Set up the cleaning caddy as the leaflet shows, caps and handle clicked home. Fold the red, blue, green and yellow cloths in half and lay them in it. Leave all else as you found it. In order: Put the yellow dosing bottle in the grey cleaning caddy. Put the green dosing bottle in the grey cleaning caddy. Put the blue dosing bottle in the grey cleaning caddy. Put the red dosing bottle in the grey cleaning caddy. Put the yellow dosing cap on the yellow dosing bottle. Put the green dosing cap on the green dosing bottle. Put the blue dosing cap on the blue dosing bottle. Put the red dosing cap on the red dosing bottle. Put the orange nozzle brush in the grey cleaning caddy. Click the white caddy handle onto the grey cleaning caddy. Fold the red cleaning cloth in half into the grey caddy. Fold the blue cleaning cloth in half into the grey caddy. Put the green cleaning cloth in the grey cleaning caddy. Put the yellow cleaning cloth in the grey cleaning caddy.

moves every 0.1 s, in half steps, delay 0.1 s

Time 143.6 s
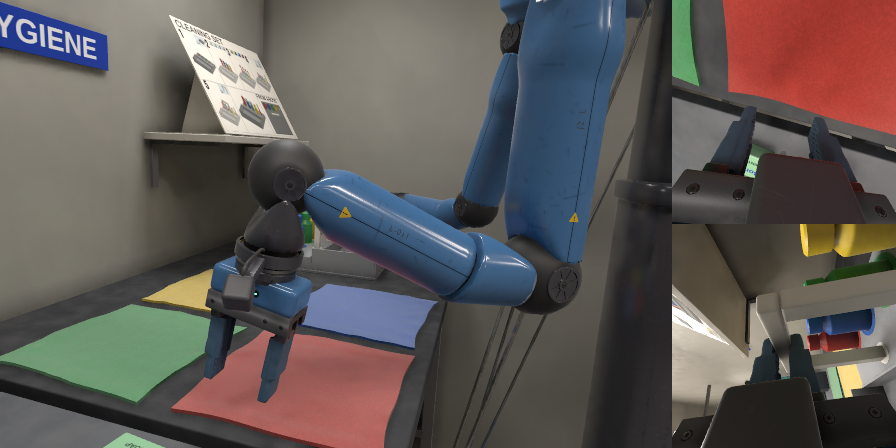C509 R494541568403499475499600500015e582533509 L475568367480598506593521470056e560537382

R500496500
R500494500
hold
hold
hold
hold
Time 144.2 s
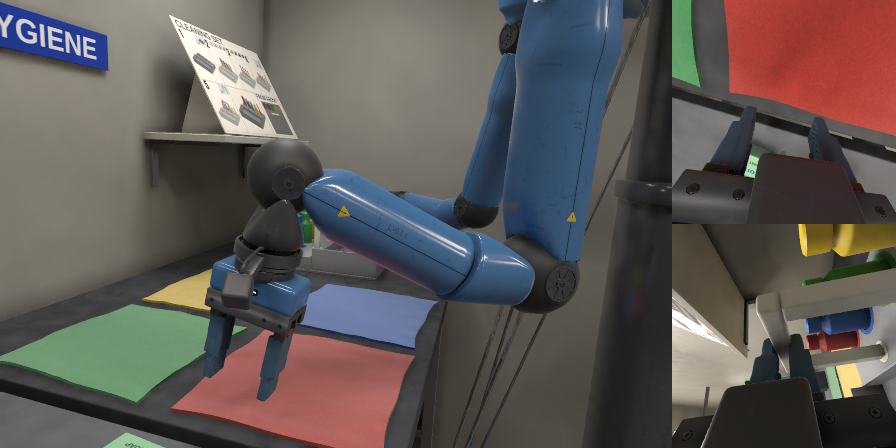C509 R494541568403500475500600500015e582533509 L475568367480598506593521470056e560537382

hold
R500496500
R500498500
hold
hold
R500500500500500500523
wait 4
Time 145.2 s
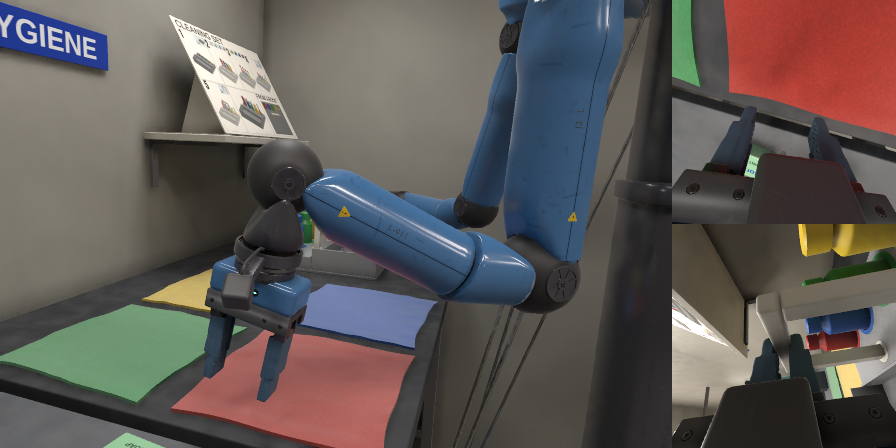C509 R494541568403500476500600500028e582532509 L475568367480598506593521470056e560537382

hold
hold
hold
R506500501
R516498503
R529498507
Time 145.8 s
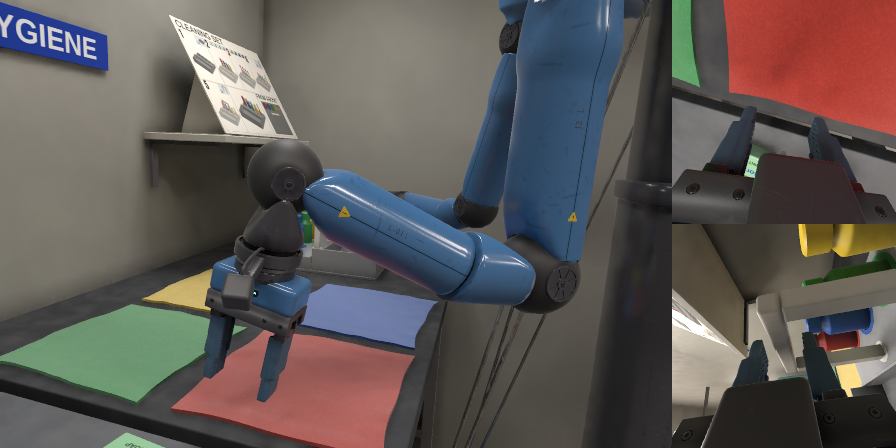C509 R495541568403500475500600500038e582533509 L475568367480598506593521470056e560537382

R541498511
R545498511
R543498509
R531498507
R519498505
